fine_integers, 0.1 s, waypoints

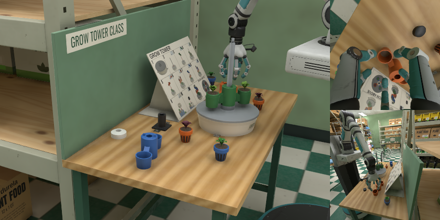R 564 -168 105, 0 0 -100, -5 100 0, 75, tips 0 -45 147, 44 -14 146, 27 37 147, -27 37 147, -43 -14 146. Base. Camera -341 1500 655, 58 -73 -37, -78 -62 2
56350,-16826,10467,-717,31381,12,7517,0,-4543,14664,4357,-1381,14634,2666,3668,14698,-2714,3712,14678,-4307,-1376,14631,0,0,0

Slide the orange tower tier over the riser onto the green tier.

56350,-16826,8467,-636,31385,22,6511,0,-4027,14664,3957,-1281,14634,2366,3168,14698,-2414,3312,14678,-3907,-1276,14631,0,0,0
